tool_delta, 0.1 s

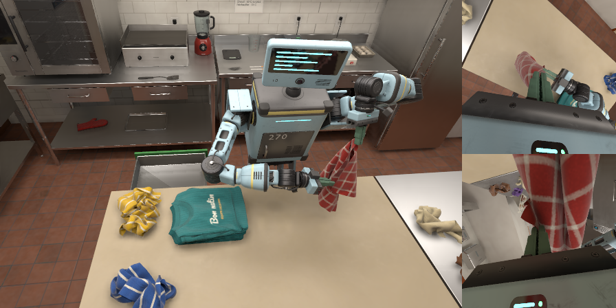R 452 881 818, 97 22 12, -12 1 99, 2. L 509 670 838, 4 95 -32, -90 -10 -42, 2. Base. Camera 2004, 2 67 75, 100 -3 0

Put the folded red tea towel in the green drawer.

R493498474500507500498 L500499500500499500498 B500500500
